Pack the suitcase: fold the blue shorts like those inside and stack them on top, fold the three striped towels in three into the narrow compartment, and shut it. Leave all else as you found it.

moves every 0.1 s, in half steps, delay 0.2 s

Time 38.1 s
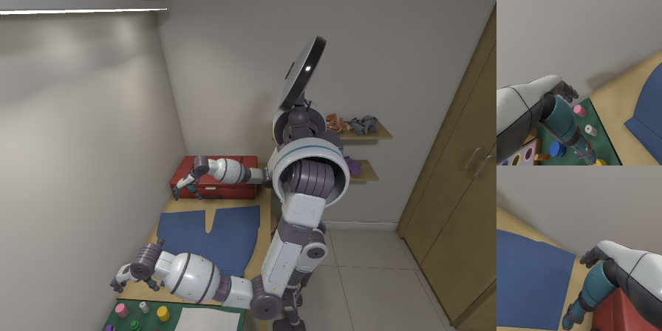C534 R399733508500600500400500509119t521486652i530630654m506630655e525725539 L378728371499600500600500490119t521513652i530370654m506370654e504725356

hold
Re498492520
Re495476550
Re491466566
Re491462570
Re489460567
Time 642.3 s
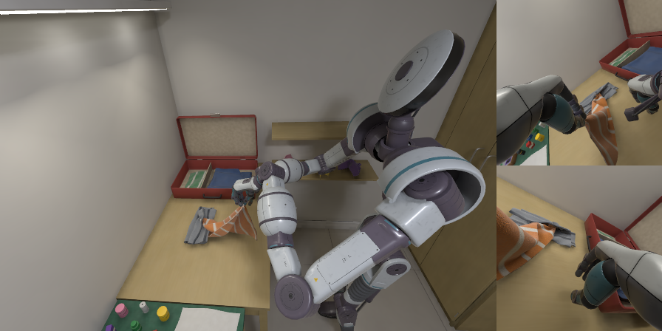C534 R485743502500600500410500543034t521531653i530585655m506586655e610709545 L484694452486599504595514473000t521451653i530440654m506437654e529685335

hold
hold
hold
hold
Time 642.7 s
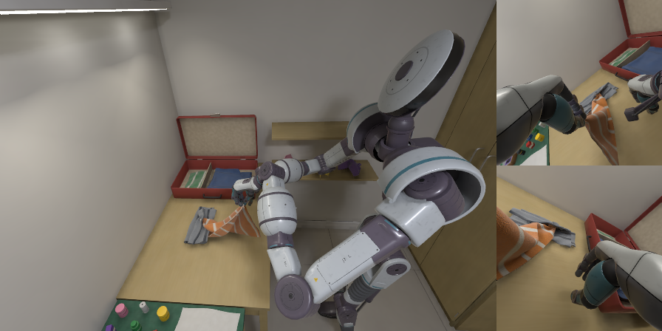C534 R485743502500600500410500543034t521531653i530585655m506586655e610709545 L484694452486599504595514473000t521451653i530440654m506437654e529685335

hold
hold
hold
hold
hold
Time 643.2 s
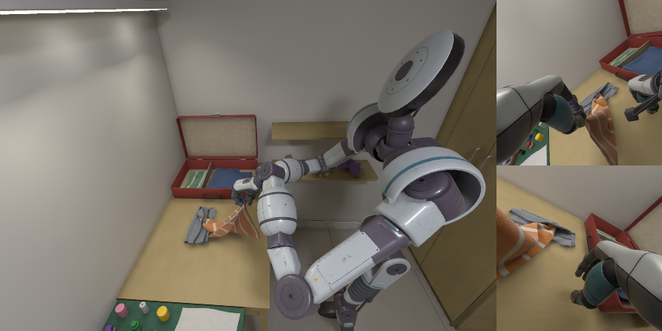C534 R485743502500600500410500543034t521531653i530585655m506586655e610709545 L484694452486599504595514473000t521451653i530440654m506437654e529685335

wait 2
L502506490
L502512480500502498500
L503520468500504498500
L503526460498506498500e519498451
L504532456499506496500e523498444
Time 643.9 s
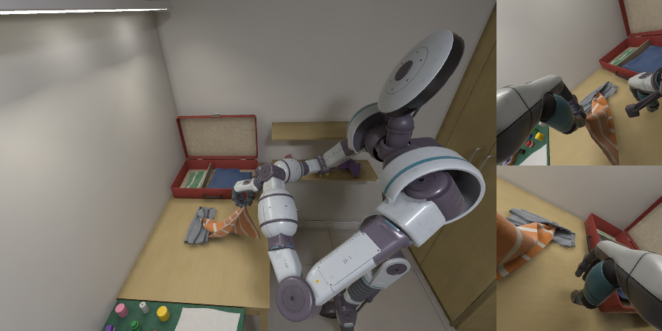C534 R485743503500600500410500543034t521531653i530585655m506586655e610709545 L485696449487599504595514472000t521451653i530440654m506437654e531686330

L502534453499506496500e527498443
L500536453499506496500e529500443
L500536455499506496500
L500538455499506496500
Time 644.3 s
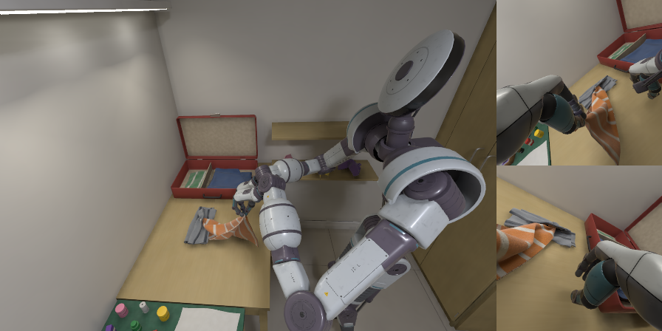C534 R485743502500600500410500543034t521531653i530585655m506586655e610709545 L486703439489599503594511468000t521451653i530440654m506437654e537685318

L500536455498506498500
L498538454498506498500
L498540454499504496500
L496538454499504496500
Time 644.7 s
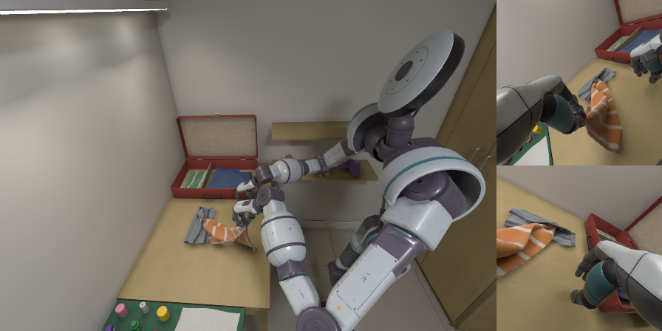C534 R485743502500600500410500543034t521531653i530585655m506586655e610709545 L486711430492600502593508463000t521451653i530440654m506437654e543685307

L497538456499506496500e527488455
L495538458499506496500e524484458
L493540457499506496500
L491540457499506496500
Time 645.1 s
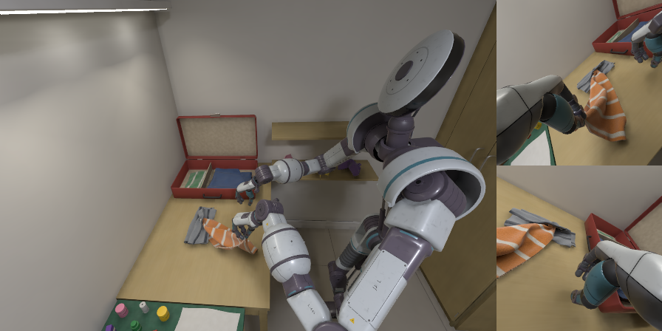C534 R485743502500600500410500543034t521531653i530585655m506586655e610709545 L485720420495600502591505460000t521451653i530440654m506437654e549683298

L491542457499506496500
L491540457499506496500
L491538459498506498500
L489538459500506498500
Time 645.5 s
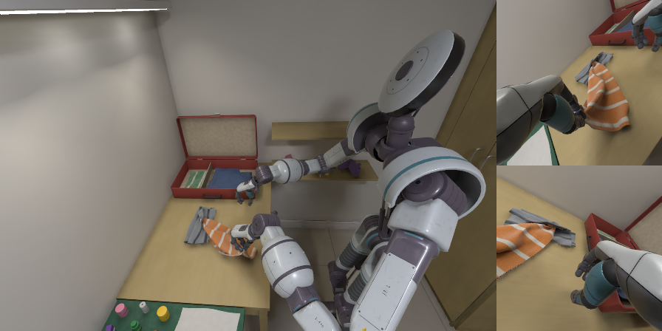C534 R485743502500600500410500543034t521531653i530585655m506586655e610709545 L483729410498600501590502456000t521451653i530440654m506437654e554681291

L487538458500506498500
L486534460500506500500
L489530467
L489522475500502500500e507488485
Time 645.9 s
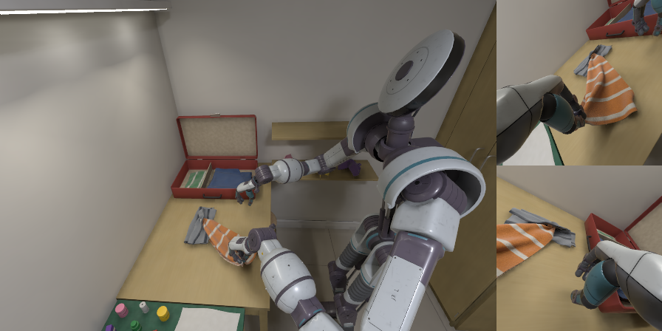C534 R485743502500600500410500543034t521531653i530585655m506586655e610709545 L481737401500600500587500451000t521451653i530440654m506437654e559679286

L493514484500504500500
L496506491
hold
L500500500
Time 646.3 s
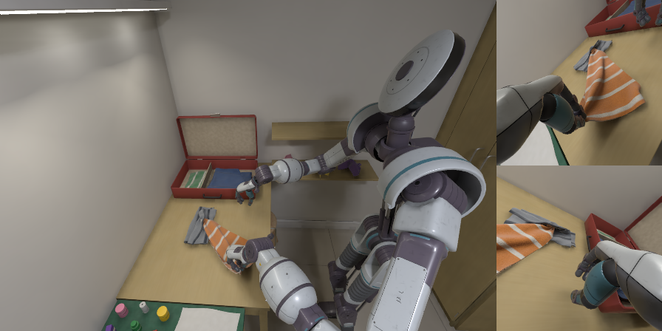C534 R485743502500600500410500543034t521531653i530585655m506586655e610709545 L479741396500600500586500449000t521451653i530440654m506437654e560677284

hold
hold
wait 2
L495496495500502500500
L488492489500504500500
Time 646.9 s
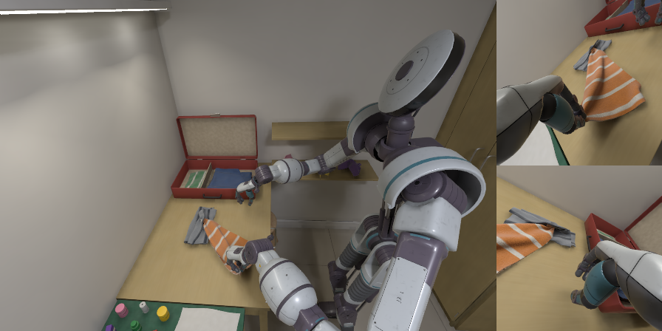C534 R485743502500600500410500543034t521531653i530585655m506586655e610709545 L479742396500600500586500449000t521451653i531440654m506437654e560677284

L479488483500506500500
L472488479500508500500
L466488476500510500500
L464490476500512500500
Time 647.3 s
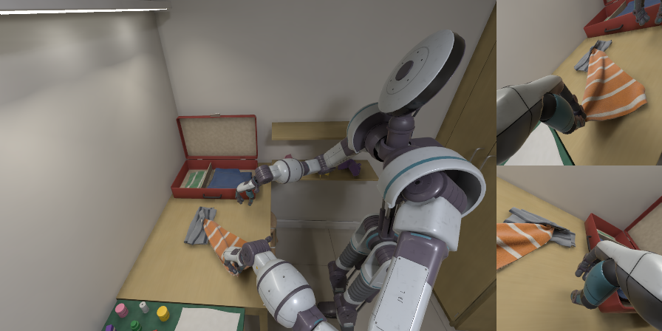C534 R485743502500600500410500543034t521531653i530585655m506586655e610709545 L476740393500600500584500446000t521451653i531440654m506437654e560675283

L462492477502512500500
L462496477502514500500
L460498477500514500500
L460498479500514500500
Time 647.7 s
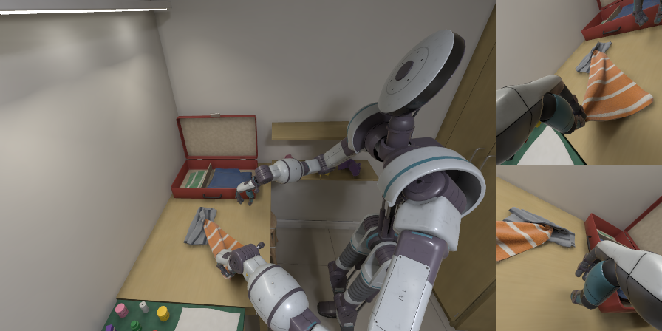C534 R485743502500600500410500543034t521531653i530585655m506586655e610709545 L468738388499600500579501439000t521451653i531440654m506437654e558670281

L463500481500512500500
L469500485500510500500
L477500491500508500500
L483498494
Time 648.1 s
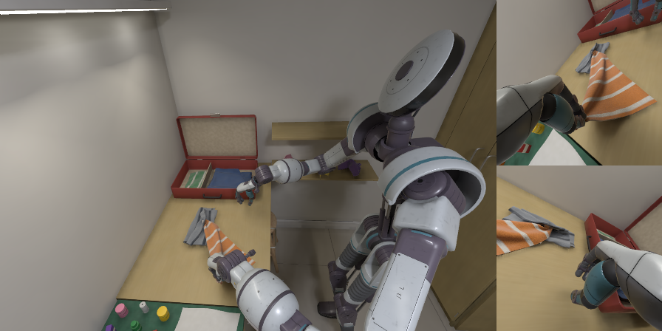C534 R485743502500600500410500543034t521531653i530585655m506586655e610709545 L458738384500600500572500431000t521451653i531440654m506437654e554667282

L491500496500502500500
hold
hold
hold
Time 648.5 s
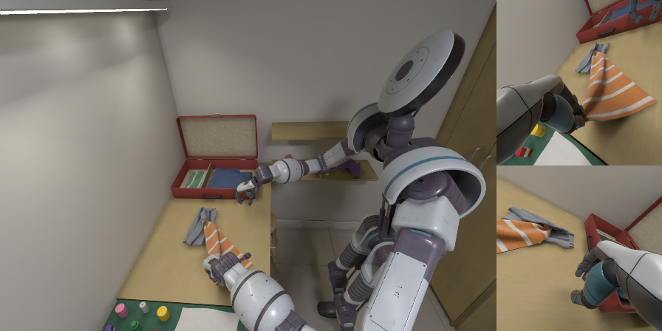C534 R485743502500600500410500543034t521531653i530585655m506586655e610709545 L456738383499600500570500429000t521451653i531440654m506437654e553667283

hold
R504498480 L500502500
R507498459 L500502500500502498500
R510496437500502500500 L500504500503504497500
R511496423502504500500 L500506500503504497500
R512498408502506500500 L500506500503504497500
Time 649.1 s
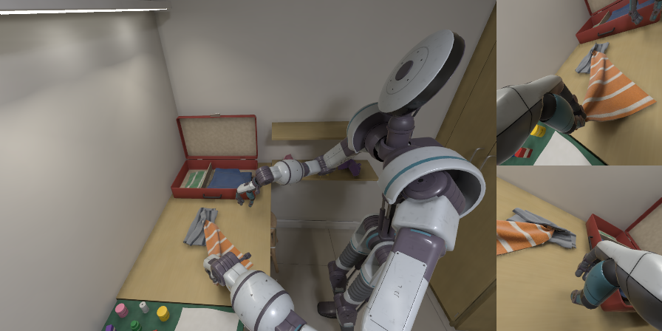C534 R486743498500600500410500543034t521531653i530585655m506586655e609711543 L456738383500600500570500428000t521451653i531440654m506437654e552667283

R514498403500506500500e472530441 L500506500503506497500
R510498400500506500500e469528438 L500506498505506497500
R506500399500504498500e466528431 L500506498503504497500
R502500398500504498500e463526426 L500506500503504497500
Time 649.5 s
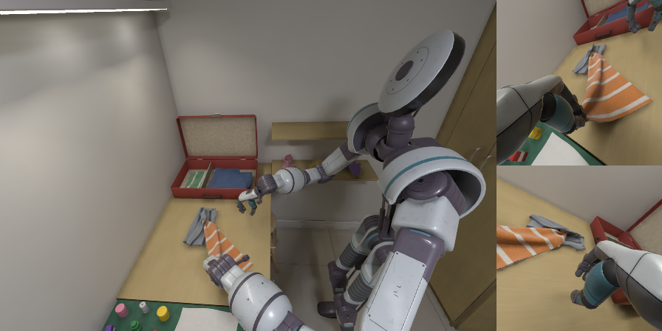C534 R489742477499600500412499547034t521531653i530585655m506586655e603719528 L456740383503600503567500426000t521451653i531440654m506437654e552667284

R500500400500506500500e464522424 L500506500503506497500
R496502401500506500500e464520422 L500508500503506495500
R492504400502504502500e465516420 L498506500503504495500e493496503
R492512400503504503500e469514419 L500506500505504497500
